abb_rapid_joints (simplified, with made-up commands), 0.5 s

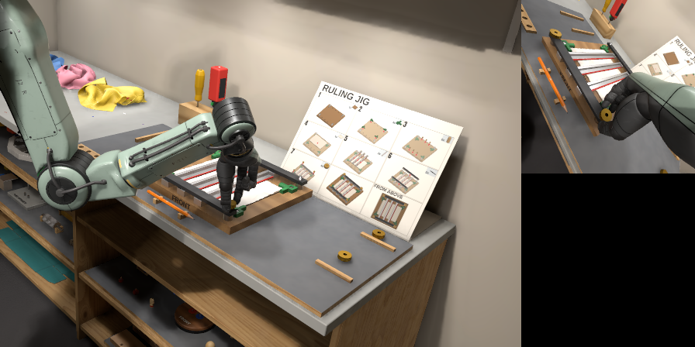R joints 49 11 112 38 -110 -60, 454 -247 840, -1 -1 -100, 88 47 -1, 30, tips 19 32 148, 31 80 150, 8 81 150, -13 48 79. Torso joints 591. Base. Camera -349 -937 1406, 72 55 -42, 64 -75 12
MoveAbsJ [49.1,11.5,112.3,37.7,-109.8,-59.9], v10, fine, tool0;
g_MoveTo 29.8;
Set_thumb [19.4,31.7,148.2];
Set_index [31.3,80.4,149.9];
Set_middle [8.4,80.7,150.2];
Set_ring [-13.3,48.4,79.5];
Set_torso [591.0];
Set_base [0.0,0.0,0.0];

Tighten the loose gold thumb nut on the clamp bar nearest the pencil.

MoveAbsJ [48.9,10.8,113.3,36.8,-108.6,-57.3], v10, fine, tool0;
g_MoveTo 20.9;
Set_thumb [19.4,35.7,149.2];
Set_index [30.3,75.4,149.9];
Set_middle [8.4,74.7,150.2];
Set_ring [-13.3,48.3,79.8];
Set_base [0.2,0.0,0.0];
